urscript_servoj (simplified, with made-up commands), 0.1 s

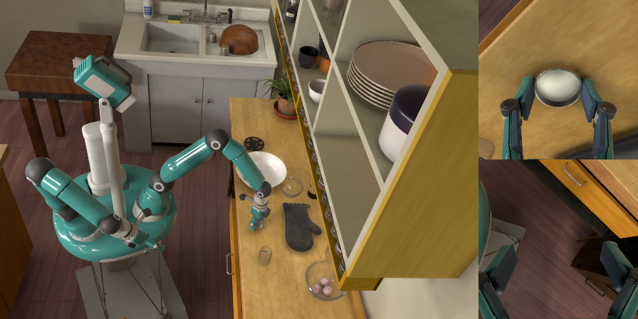R joints -30 13 125 30 33 -108, 356 62 179, 5 64 -77, 91 29 30, 96. L joints 50 19 103 -19 43 -12, 320 552 15, 0 1 -100, -44 90 0, 54. Torso joints 533. Camera 1314 -213 1585, -61 39 -69, 45 89 10
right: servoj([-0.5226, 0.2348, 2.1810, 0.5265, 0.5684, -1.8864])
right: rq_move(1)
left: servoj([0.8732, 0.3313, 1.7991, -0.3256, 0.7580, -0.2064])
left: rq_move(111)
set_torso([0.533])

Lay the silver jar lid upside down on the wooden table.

right: servoj([-0.5223, 0.2357, 2.1796, 0.5266, 0.5701, -1.8854])
left: servoj([0.8686, 0.3354, 1.7931, -0.3347, 0.7681, -0.1960])
left: rq_move(73)
